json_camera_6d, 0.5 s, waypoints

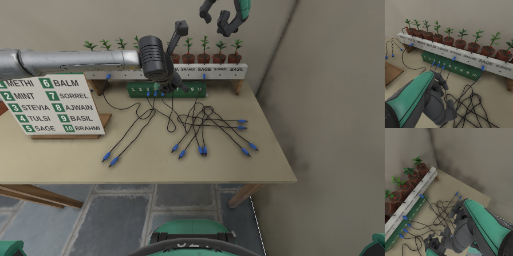R 50 -262 350, -57 28 77, 82 24 52, 14, tips 17 27 106, 17 68 108, 7 44 74, -10 40 66, -21 40 59. L -39 -146 491, 52 30 80, 65 47 -60, 14, tips 17 -26 106, 17 -68 108, 7 -44 74, -10 -40 66, -21 -39 60. Base. Head 0 43. Camera 493, 0 -64 -77
{"right": {"position": [0.050, -0.262, 0.350], "rotation": [0.040, -0.931, 0.364, 0.818, 0.240, 0.523], "gripper": 0.014, "thumb": [0.017, 0.027, 0.106], "index": [0.017, 0.068, 0.108], "middle": [0.007, 0.044, 0.074], "ring": [-0.010, 0.040, 0.066], "little": [-0.021, 0.040, 0.059]}, "left": {"position": [-0.039, -0.146, 0.491], "rotation": [0.551, -0.833, -0.051, 0.650, 0.467, -0.600], "gripper": 0.014, "thumb": [0.017, -0.026, 0.106], "index": [0.017, -0.068, 0.108], "middle": [0.007, -0.044, 0.074], "ring": [-0.010, -0.040, 0.066], "little": [-0.021, -0.039, 0.060]}, "base": [0.000, 0.000, 0.000], "head": [0.001, 0.749]}

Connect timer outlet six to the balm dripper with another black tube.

{"right": {"position": [0.049, -0.263, 0.353], "rotation": [0.040, -0.930, 0.366, 0.819, 0.241, 0.521], "gripper": 0.015, "thumb": [0.017, 0.026, 0.106], "index": [0.018, 0.068, 0.107], "middle": [0.007, 0.044, 0.074], "ring": [-0.010, 0.041, 0.066], "little": [-0.021, 0.040, 0.059]}, "left": {"position": [-0.040, -0.147, 0.494], "rotation": [0.551, -0.833, -0.049, 0.650, 0.465, -0.602], "gripper": 0.015, "thumb": [0.017, -0.026, 0.106], "index": [0.017, -0.068, 0.107], "middle": [0.007, -0.044, 0.074], "ring": [-0.010, -0.041, 0.066], "little": [-0.021, -0.039, 0.060]}, "base": [-0.038, -0.015, 0.000], "head": [0.000, 0.749]}
